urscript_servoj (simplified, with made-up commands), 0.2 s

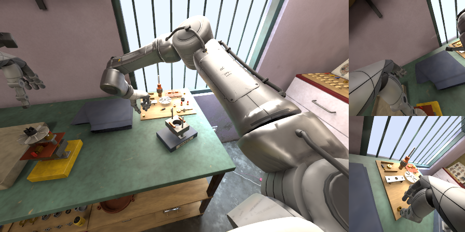R joints 105 32 -111 69 -92 87 -57, 705 -140 60, 0 -2 -100, 35 -94 2, 19, tips 16 33 134, 25 68 136, 7 69 135, -11 43 72. L joints 77 58 -44 115 66 -99 66, 658 191 275, 0 0 -100, -100 0 0, 104, tips 9 10 133, 25 -112 135, 6 -113 135, -11 -113 131. Torso joints 629. Base. Head -27 41. Camera 132 -38 496, 67 -35 -65, -46 -89 0
right: servoj([1.8362, 0.5668, -1.9335, 1.1986, -1.6038, 1.5125, -0.9992])
right: rq_move(208)
right: set_thumb([0.016, 0.033, 0.134])
right: set_index([0.025, 0.068, 0.136])
right: set_middle([0.007, 0.069, 0.135])
right: set_ring([-0.011, 0.043, 0.072])
left: servoj([1.3493, 1.0037, -0.7645, 2.0132, 1.1606, -1.7336, 1.1560])
left: rq_move(0)
left: set_thumb([0.009, 0.010, 0.133])
left: set_index([0.025, -0.112, 0.135])
left: set_middle([0.006, -0.113, 0.135])
left: set_ring([-0.011, -0.113, 0.131])
set_torso([0.629])
set_base([0.000, 0.000, 0.0000])
set_head([-0.4755, 0.7081])

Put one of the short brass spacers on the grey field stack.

right: servoj([1.8331, 0.5653, -1.9343, 1.1992, -1.6059, 1.5094, -0.9955])
right: rq_move(207)
right: set_thumb([0.015, 0.033, 0.134])
right: set_index([0.025, 0.069, 0.136])
right: set_middle([0.007, 0.069, 0.136])
